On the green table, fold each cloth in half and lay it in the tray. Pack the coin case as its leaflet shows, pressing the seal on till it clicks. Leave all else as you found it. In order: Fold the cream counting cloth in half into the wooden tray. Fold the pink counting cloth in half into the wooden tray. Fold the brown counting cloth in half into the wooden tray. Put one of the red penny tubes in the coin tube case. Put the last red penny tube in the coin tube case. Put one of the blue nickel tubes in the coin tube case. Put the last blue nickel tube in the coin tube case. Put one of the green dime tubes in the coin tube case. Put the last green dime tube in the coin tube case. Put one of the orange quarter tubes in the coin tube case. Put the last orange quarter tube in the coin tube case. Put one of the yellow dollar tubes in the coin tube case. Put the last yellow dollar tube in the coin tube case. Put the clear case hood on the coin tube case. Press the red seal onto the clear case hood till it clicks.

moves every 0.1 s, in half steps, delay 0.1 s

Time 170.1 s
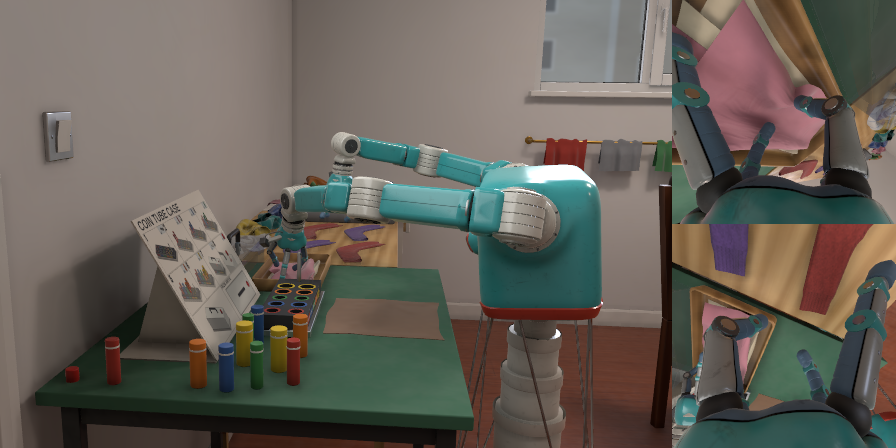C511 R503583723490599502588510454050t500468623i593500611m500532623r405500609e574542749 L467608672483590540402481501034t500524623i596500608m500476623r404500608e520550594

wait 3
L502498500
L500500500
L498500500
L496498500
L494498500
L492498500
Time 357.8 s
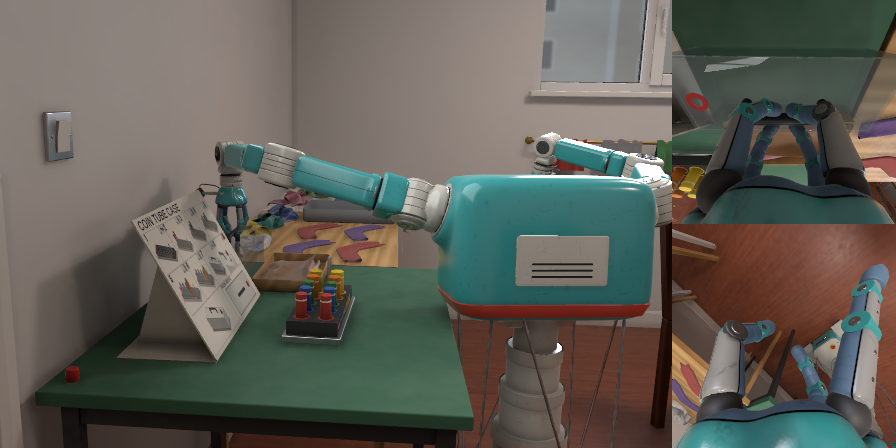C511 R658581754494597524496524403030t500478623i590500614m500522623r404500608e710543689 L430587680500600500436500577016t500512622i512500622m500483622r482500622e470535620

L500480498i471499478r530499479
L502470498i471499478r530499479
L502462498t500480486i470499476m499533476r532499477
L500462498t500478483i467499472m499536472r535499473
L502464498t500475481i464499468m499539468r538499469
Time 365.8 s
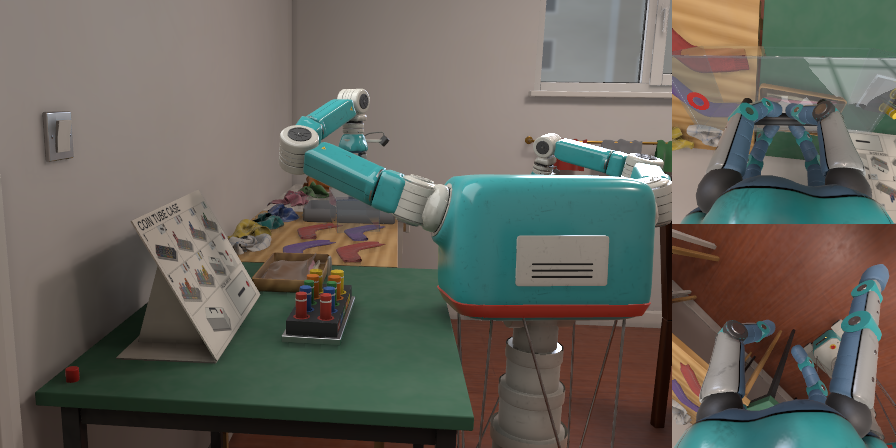C511 R657581754494597524496524403030t500478623i590500614m500522623r404500608e710543689 L513552697500600500574500433015t500512621i512500622m500483622r483500622e478527640

L528494498500536500500i464496468m498540465r539497465
L528494498500536500500i464496468m498540465r539497465
L528494496500534500500i464496468m498540465r539497465
L528494494500536500500i464496468m498540465r539497465e508490508
L530494496500536500500t499477483i464496468m498540465r539497465e508486506
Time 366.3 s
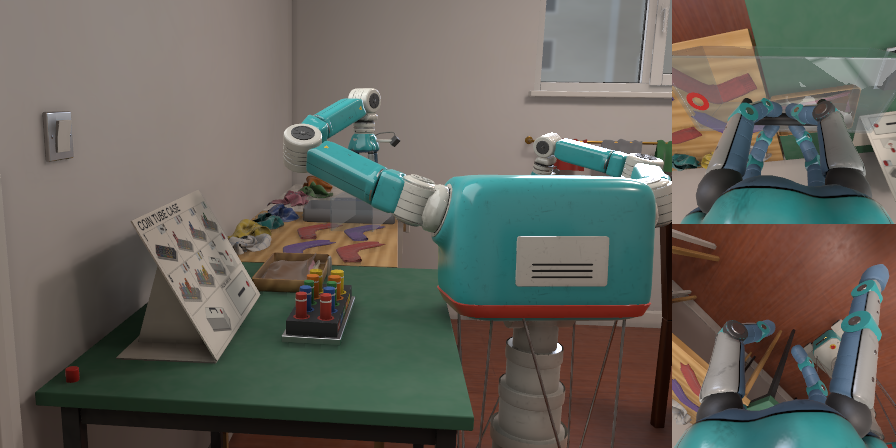C511 R657581754494597524496524403030t500478623i590500614m500522623r404500608e710543689 L520552697500600499548499412015t500512621i512500622m500483622r483500622e480527644

L528492496502532500500i464496468m498540465r539497465e508490508
L522494496500526500500i464496468m498540465r539497465
L514494496500518500500i464496469m498540465r539497465
Li464496469m498540465r539497464
Li464496468m498540465r539497464
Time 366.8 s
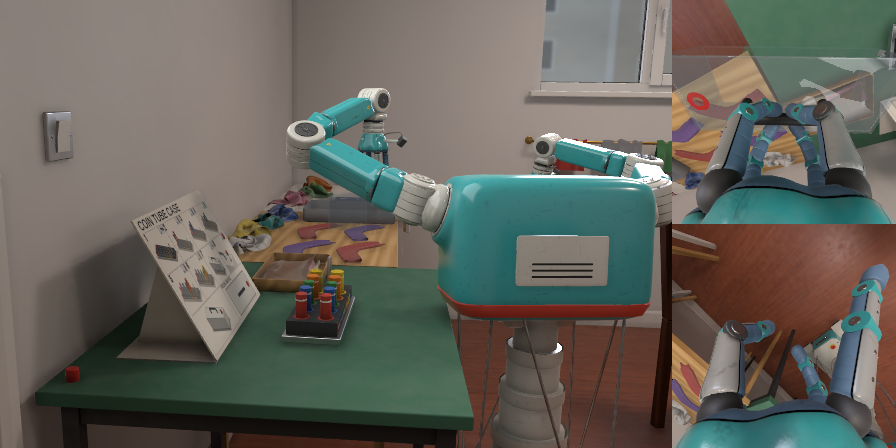C511 R658581754494597524496524403030t500478623i590500614m500522623r404500608e710543689 L526551697500600500525500403015t500512621i512500622m500483622r483500622e482525646

Li464496468m498539465r539497464
Li464496469m498539465r539496465
Li464496469m498540465r539496465 B498500500
Li464496469m498540465r539496465 B491500501
Li464496469m498540465r539496465 B480500502
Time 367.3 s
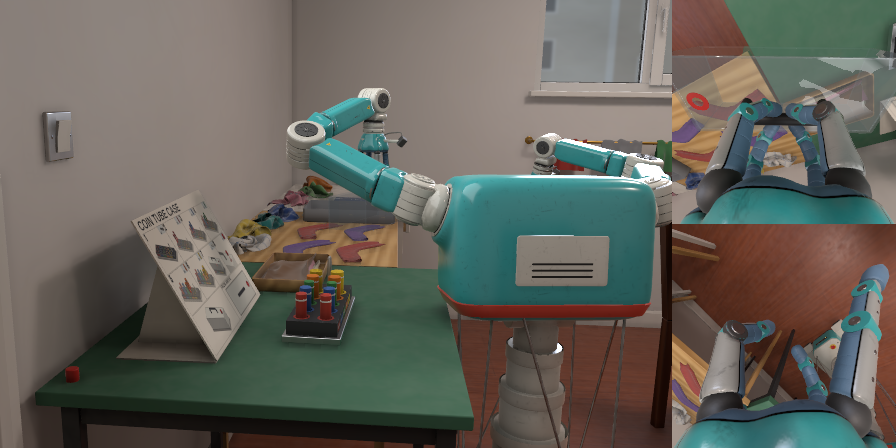C511 R657581754494597524496523403030t500478623i590500614m500522623r404500608e710543689 L526551696500600500525500403015t500512621i512500622m500483622r483500622e482525646

Li464496469m498540465r539496465 B468500504
Li464496469m498540465r539496465 B458500505
Li464496469m498540465r539496465 B450500506
Li464496469m498540465r539496465 B443500507
Li464496469m498540465r539496465 B438500509
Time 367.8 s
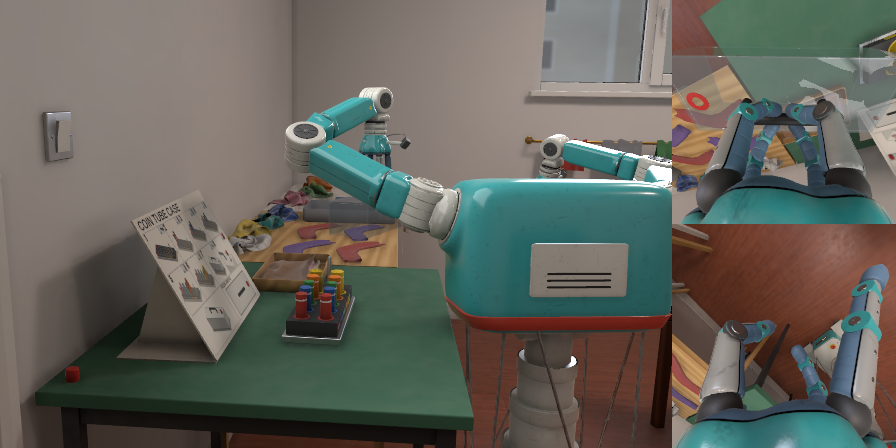C511 R657581732494597524497523403030t500478623i590500614m500522623r404500608e710543671 L526551673500600500527500404015t500512621i512500622m500483622r483500622e483525625

Lt499477483i464496468m498540464r539496464 B435500509
Lt499477483i464496468m498540464r539496464 B434500510
Lt499477483i464496468m498540464r539496464 B435500510
Li464496469m498540465r539496465 B439501510
Li464496469m498540465r539496465 B445501509
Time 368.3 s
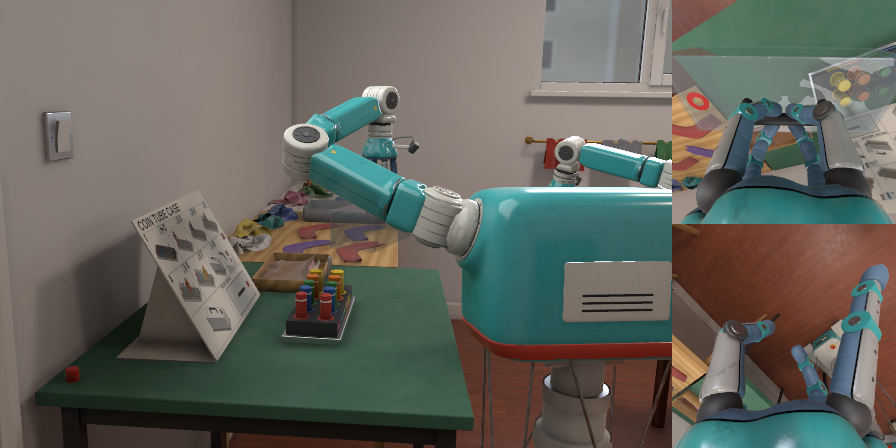C511 R656581698493597524500524403030t500478623i590500614m500522623r404500608e711543639 L527551636500600500529500404015t500512621i512500622m500483622r483500622e485525587

Li464496469m498540465r539496465 B452501510
Lt499477483i464496468m498540464r539496464 B461501510
Lt499477483i464496468m498540464r539496464 B472501510
Lt499477483i464496468m498540464r539496464 B483501510
Li464496469m498540465r539496465
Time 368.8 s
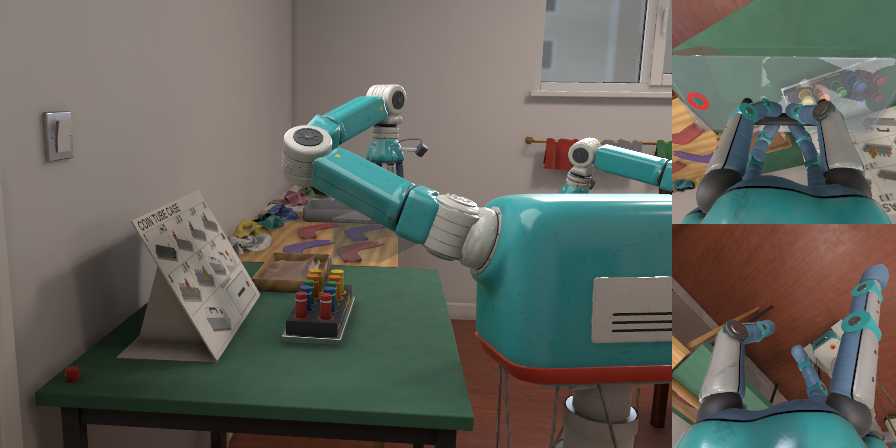C511 R657581678493597524501524403030t500478623i590500614m500522623r404500608e712543617 L528551615500600500530500405015t500512621i512500622m500483622r483500622e487525563

Li464496469m498540465r539496465
Lt499477483i464496468m498540464r539496464
Li464496468m498540464r539496464
Li464496469m498540465r539496465
Li464496469m498540465r539496465
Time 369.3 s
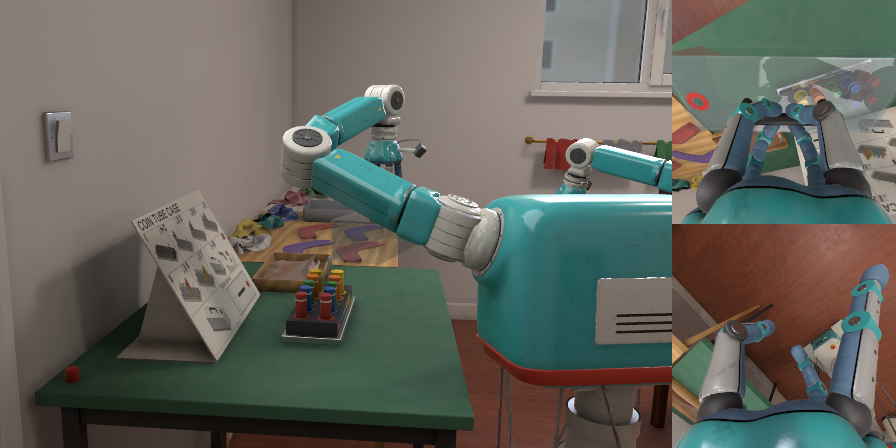C511 R655581677493597523502524403030t500478623i590500614m500522623r404500608e711543617 L527551612500600500531500405015t500512621i512500622m500483622r483500622e487525559

Li464496469m498540465r539496465
Li464496468m498540464r539496464
Li464496468m498540464r539496464
Lt499477484i464496469m498540465r539496465
Lt499477484i464496469m498540465r539496465 B501500503
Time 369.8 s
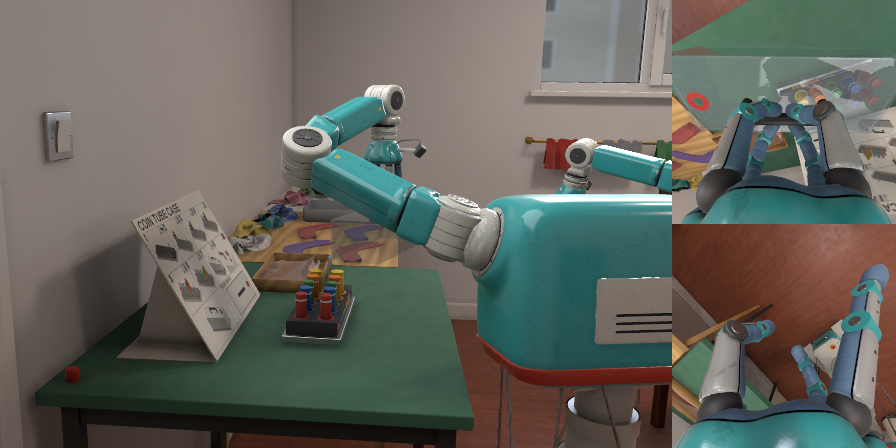C511 R655581678493597523502524403030t500478623i590500614m500522623r404500608e711543617 L527551612500600500531500405015t500512621i512500622m500483622r483500622e487525559

Lt499477484i464496469m498540465r539496465 B506500513
Lt499477483i464496468m498540464r539496463 B513500529
R496498500 L496496498t499477483i464496469m498540464r540496463 B520502542
Li464496469m498540465r539496464 B525503550
Li464496469m498539465r539496465 B528505552
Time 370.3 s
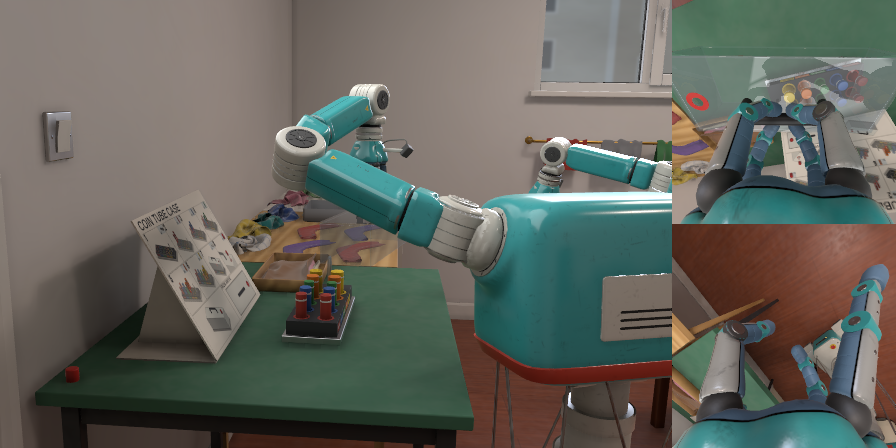C511 R634581687490597522514524404030t500478623i590500614m500522623r404500608e701543630 L516551606500600500543500410015t500512621i512500622m500484622r483500622e483525551

R500498500 Li464495469m498540464r539496464 B529507547
Li464495469m498540465r539496464 B528509540
Li464495469m498540465r539496464 B524511531
R502496498 Li464495469m498540465r539496464 B519512518
R506494496 L504492498i464495469m498540465r539496464 B513514501
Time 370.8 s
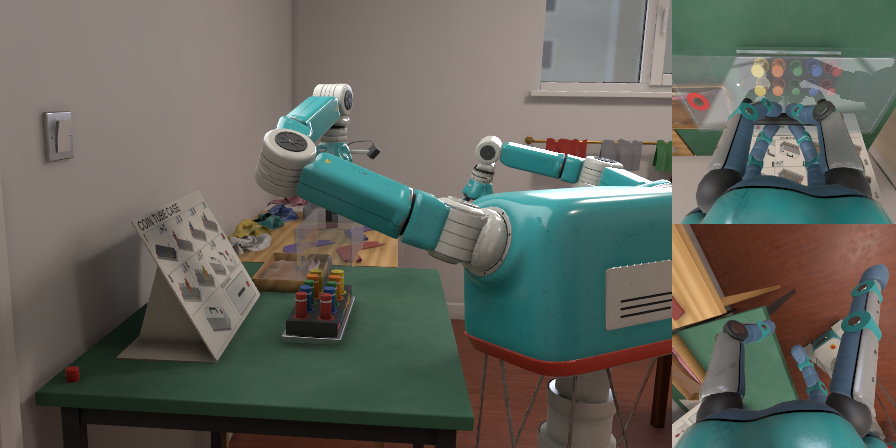C511 R597582699485597519535523409030t500478623i590500614m500522623r404500608e671543661 L499551594500600500562499421015t500512621i512500622m500484622r483500622e479525530

Li464495469m498540465r539496464
Li464495469m498540465r539496464
Li464495469m498540465r539496464
Lt499477484i464495469m498540465r539496464
Lt499477484i464495469m498540465r539496464
